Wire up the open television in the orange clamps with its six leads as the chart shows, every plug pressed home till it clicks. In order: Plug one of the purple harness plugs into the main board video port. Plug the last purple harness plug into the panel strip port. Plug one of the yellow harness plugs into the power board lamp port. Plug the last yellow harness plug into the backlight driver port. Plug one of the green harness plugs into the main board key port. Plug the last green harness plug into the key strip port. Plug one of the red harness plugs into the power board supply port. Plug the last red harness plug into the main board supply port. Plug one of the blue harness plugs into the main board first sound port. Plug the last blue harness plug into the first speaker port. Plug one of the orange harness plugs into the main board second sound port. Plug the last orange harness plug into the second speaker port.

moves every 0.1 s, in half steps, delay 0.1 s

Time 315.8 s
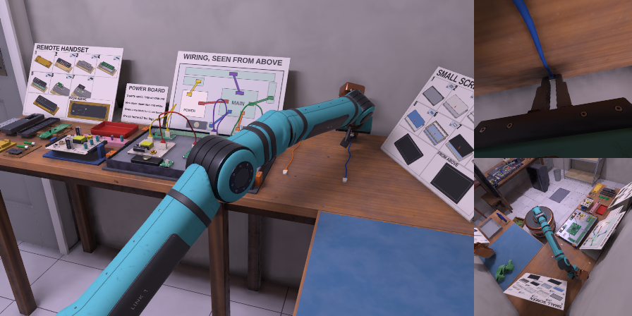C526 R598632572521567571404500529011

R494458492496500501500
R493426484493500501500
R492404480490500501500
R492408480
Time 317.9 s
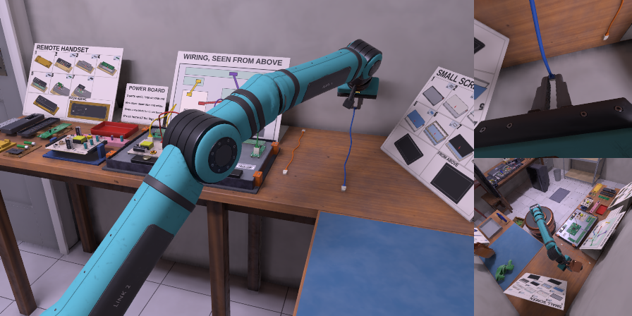C526 R589594545519577561404500529011

R462410388487500504500
R461410390487500504500
R461410390487500504500
R461408390489502503500
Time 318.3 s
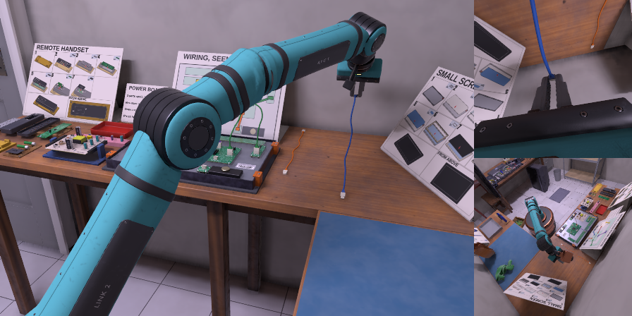C526 R583578525517581555404500530011

R458410390489502503500
R448420397490500504500
R436432405490500504500
R415450421492500503500
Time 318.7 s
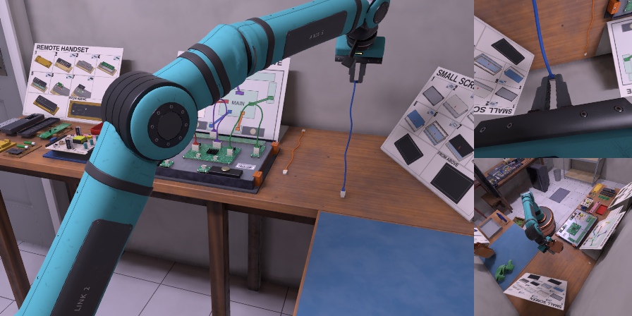C526 R576565508516585551405500530011

R394468433493500501500
R374486448
R364496452496500501500
R360502456496500501500
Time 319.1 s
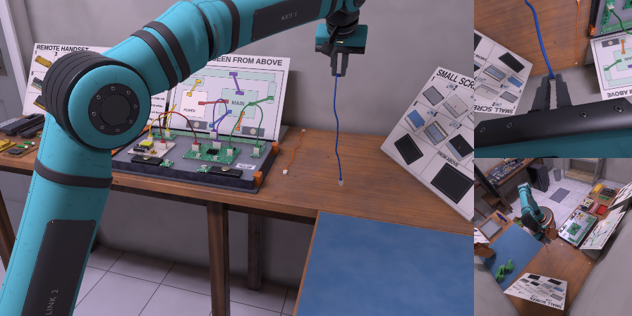C526 R556558494515587547405500530011

R359502457494500503500
R359502457
R357504462496500501500
R359512469494500503500
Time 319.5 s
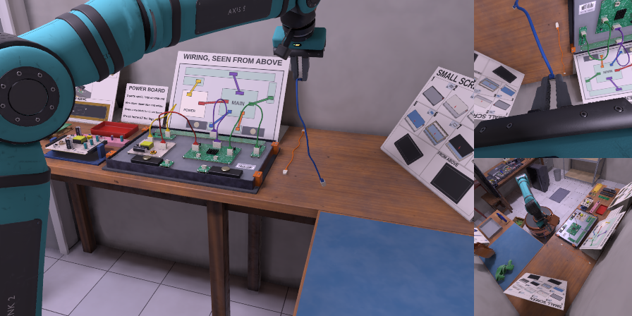C526 R534559487515588545405500530011

R363524481492500503500
R367540497489500506500
R370552508486500506500
R373560520484498507500
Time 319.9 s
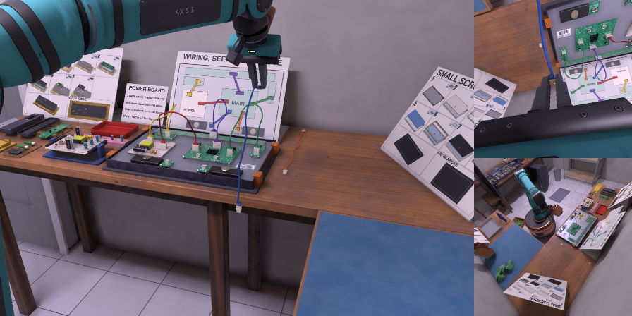C526 R506565484513591540405500531011

R374566524483498506500
R374566527483500506500
R376568528483500506500
R383570530482500507500
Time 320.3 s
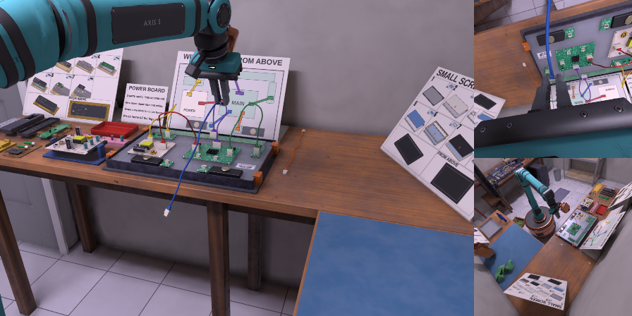C526 R486576488511594531405501530011

R392576534479500510500
R415586540472500511500
R439596547465500513500
R473602558458500514500
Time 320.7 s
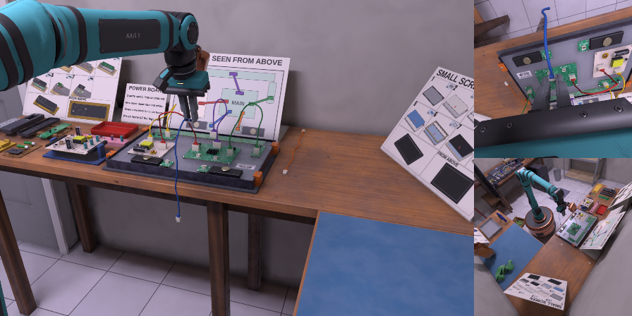C526 R465592495505599516405500531011

R496602564456500516500
R511588565460500514500
R513570558466500511500
R511544542476500507500
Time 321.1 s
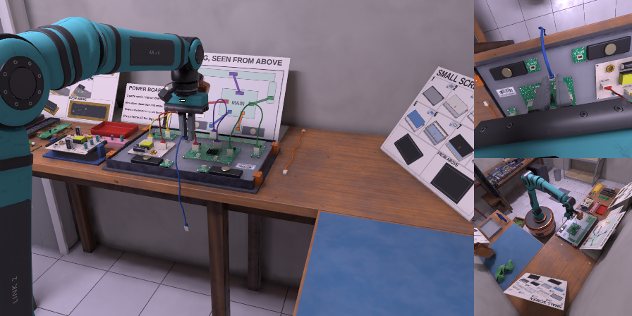C526 R464608506497600492405500531011

R508526528487500504500
R506508514494500503500
hold
hold
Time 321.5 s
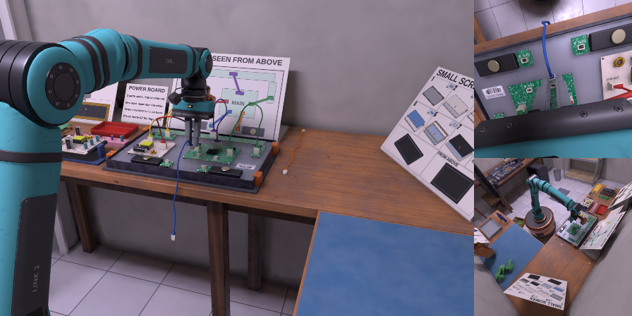C526 R465615512493598481405500530011

hold
hold
hold
R501498499
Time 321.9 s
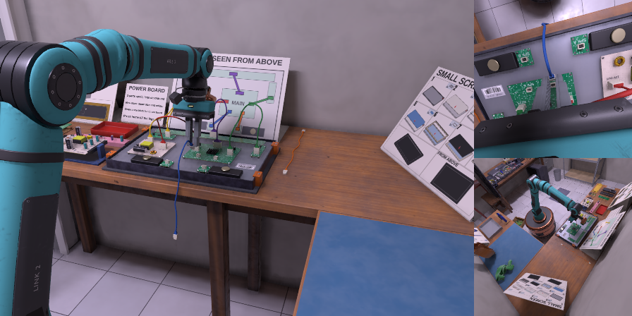C526 R466615512493598481405500530011

R503498497
hold
hold
hold
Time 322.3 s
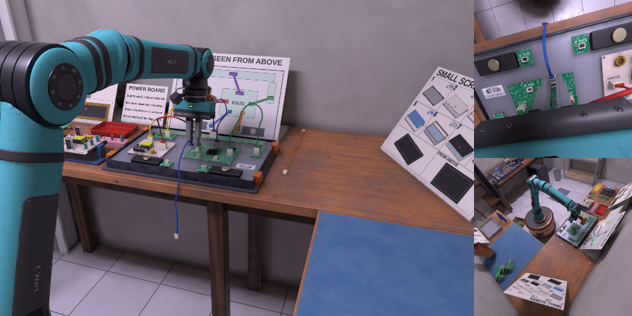C526 R466615512493598481405500531011

hold
R500498497
hold
hold
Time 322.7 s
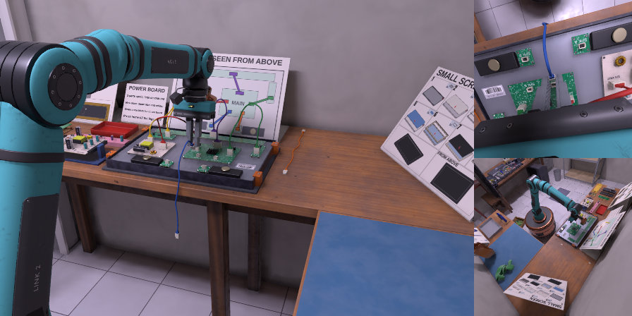C526 R466615512493598481405500530011

R507510513500500500506
R514522525
R517528528
R513526521
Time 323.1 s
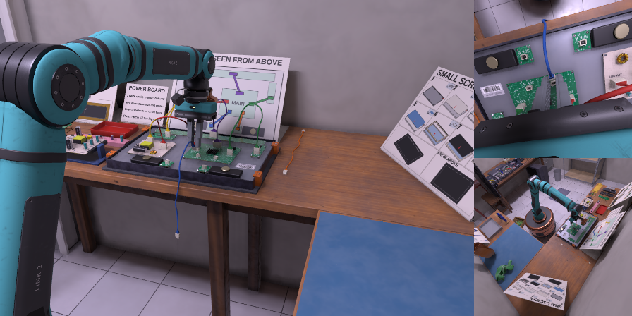C526 R468617515493598481405500531011

R506516508501500499500
R501510501
R500504497
R499502496
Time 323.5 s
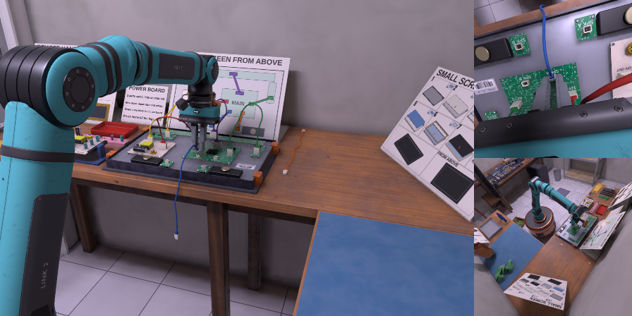C526 R469621517494598481405500531012

R499502496500500500506
R499502496
R500502500
R501502504
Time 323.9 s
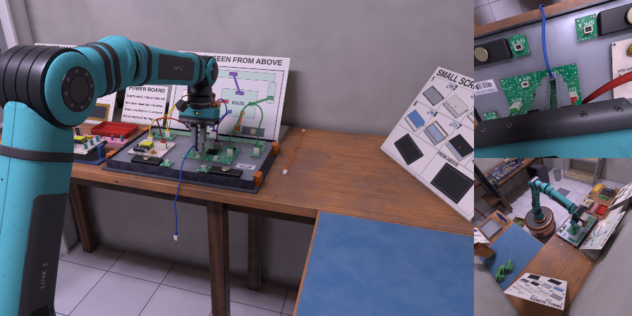C526 R469621517494598481405500531011

R504502510
R504504513
R504506510
R503508506
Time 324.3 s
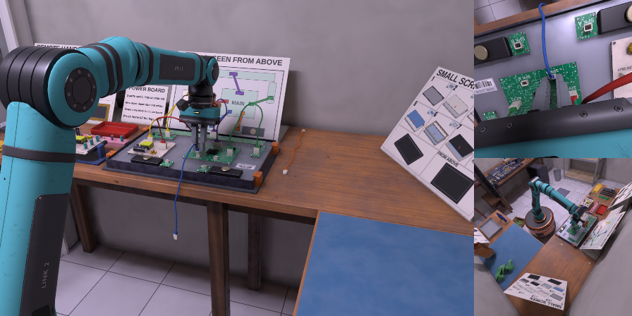C526 R469622518494598480405500531012

R500508503
hold
hold
R500502500
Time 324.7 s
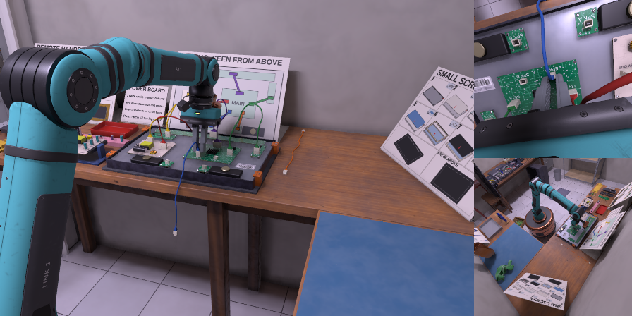C526 R469622519494598480405500531011

hold
hold
R501502501
hold
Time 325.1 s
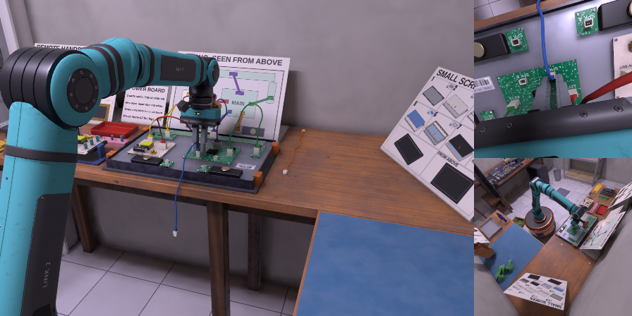C526 R469622519494598480405500531011

hold
hold
R500506500501500499490
R500510500
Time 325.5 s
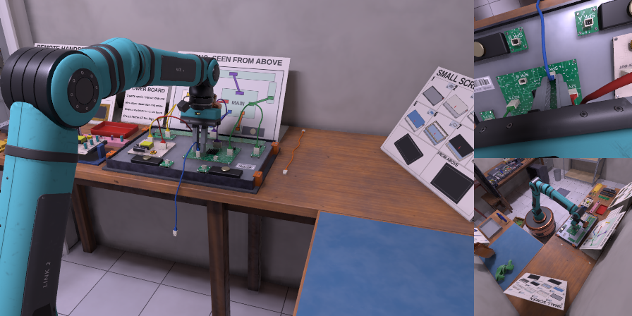C526 R469623519494598480405500531011

R500512500
hold
hold
hold
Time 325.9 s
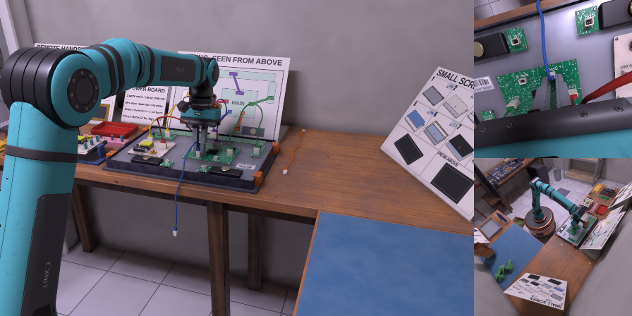C526 R469623519494598480405500531011

hold
R500502497
R500496497
R500494497
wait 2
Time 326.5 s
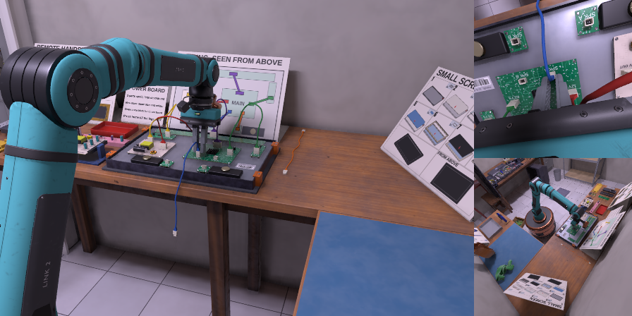C526 R469623519494598481405500531011

R499494499500500500517
hold
hold
hold
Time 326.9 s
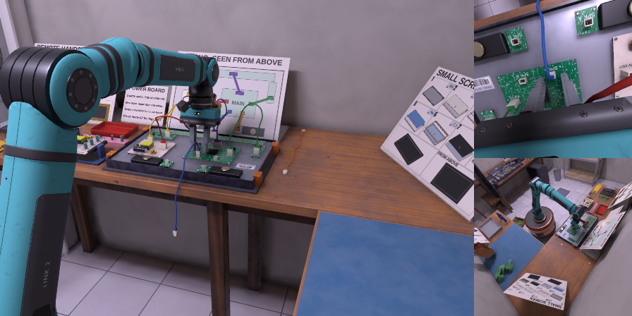C526 R469622519494598481405500531028

R501496499
R501490499503500500500
R499478493507500499500
R494464480516500496500
R487452459525500492500
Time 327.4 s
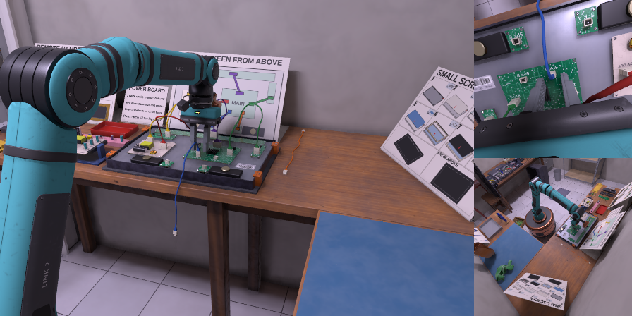C526 R469620519495598483405500531028

R480444435537500489500
R473446414542500486500
R469458398545500486500
R466474390544500487500
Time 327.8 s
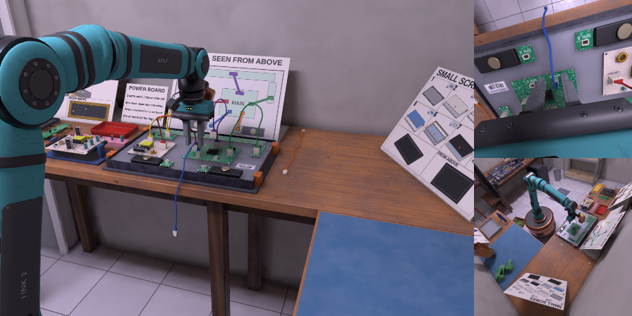C526 R466611507502600505405500531028

R462494383541500487500
R463514384535500487500
R466538395530500490500
R475560415521500493500
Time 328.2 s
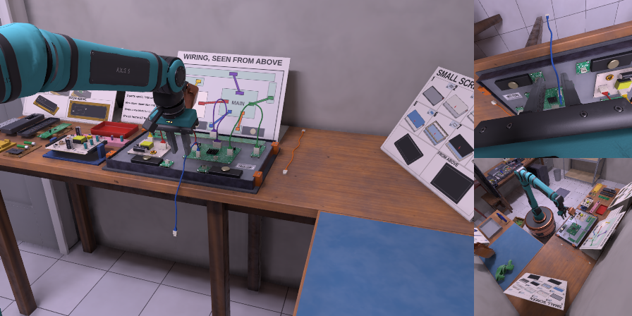C526 R460611489509596527405500531028

R482582439516500496500
R487594459511500497500
R492594472508500497500
R494580480506500497500
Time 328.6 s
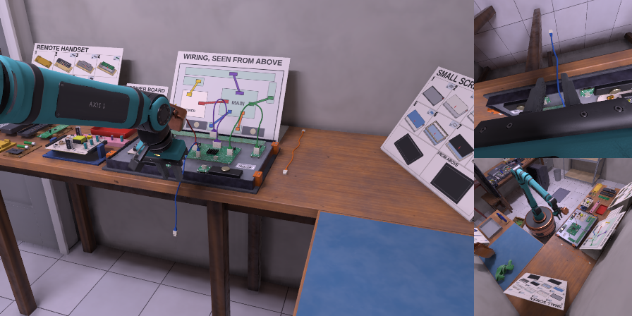C526 R456627476512591539405500531028

R494558486504500499500
R496536490
R497516494503500500500
hold
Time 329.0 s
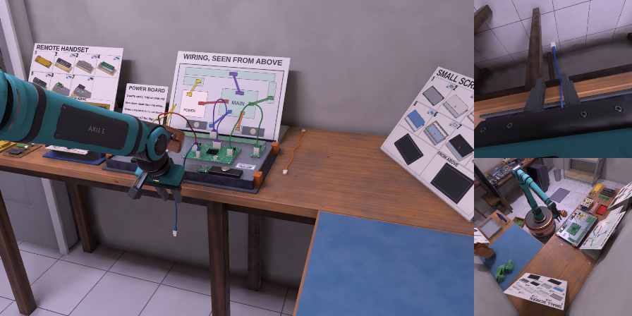C526 R455637474513590541405500531028

hold
hold
R497516500511504494500
R494538500525506492500
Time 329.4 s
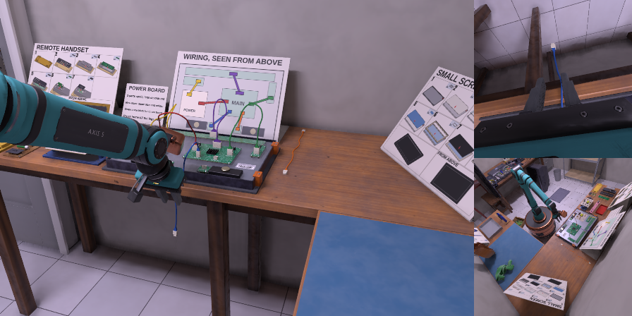C526 R455637474513590542405500531028

R489564500542508486500
R487578499552508482500
R490584504547506482500
R496582510535502487500
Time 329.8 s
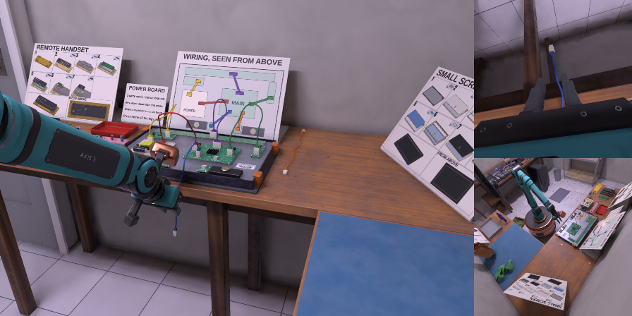C526 R453649474524574562406500535028

R504574521520498492500
R506562525510494496500
R506542525504494499500
R506524520501494501500
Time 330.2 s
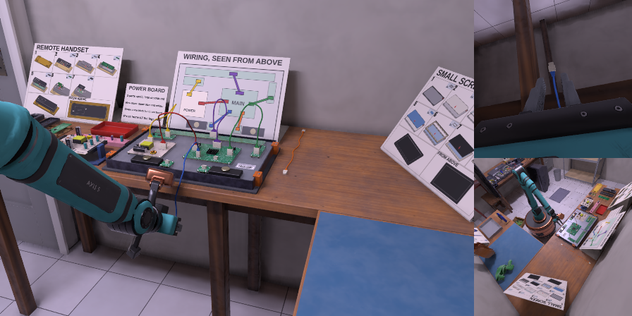C526 R454661477527565571406501534028

R504508513
R503500506500498500500
hold
hold
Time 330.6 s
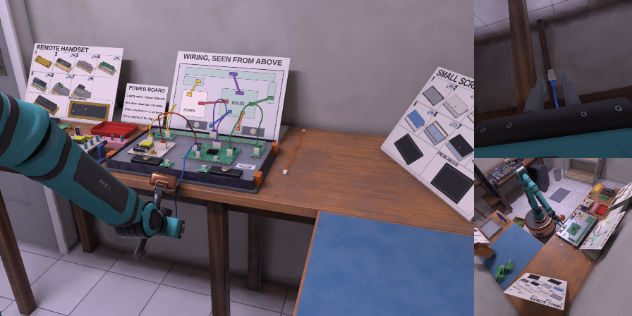C526 R455665480524565572405500532028

hold
R499496496
R497492494
hold
hold
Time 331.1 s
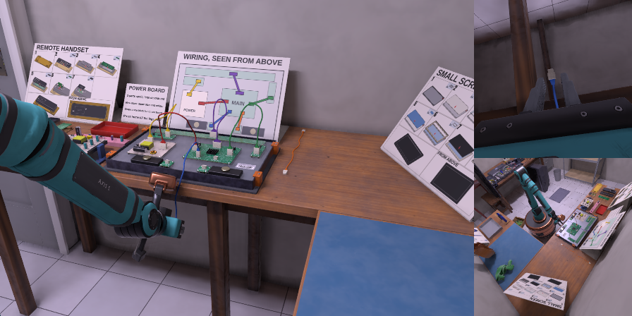C526 R454664480524565572405500532028

hold
R501498499500500500472
hold
hold
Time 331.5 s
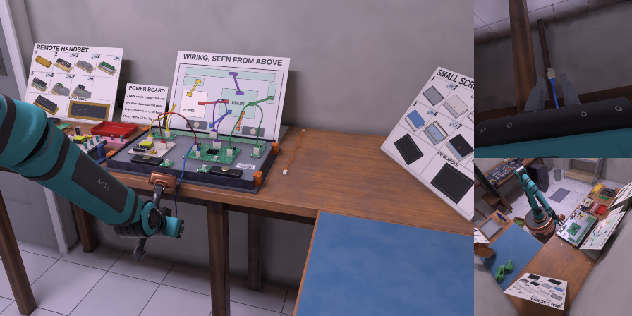C526 R454664480524565572405500532016

R499498499
hold
hold
R499494499
R500478497500504500500
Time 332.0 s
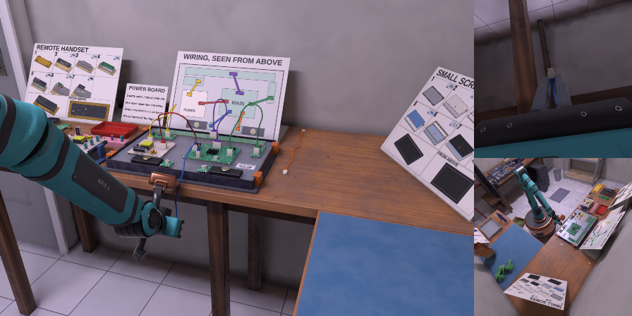C526 R454664480524565572405500532011

R499456496497508500500
R499418493492508503500
R496386490487504504500
R496362487486498506500
